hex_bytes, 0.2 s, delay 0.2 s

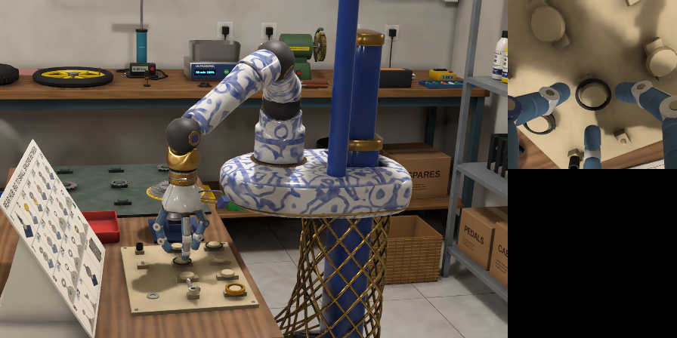R -128 647 1566, 1 100 0, -73 1 -69, 50, tips 0 -33 147, 29 17 147, -28 17 147. Base. Camera 689, 1 28 96, 100 -4 0

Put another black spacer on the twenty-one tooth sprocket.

7FF805825800800800A63800800800800800800800800800800800800
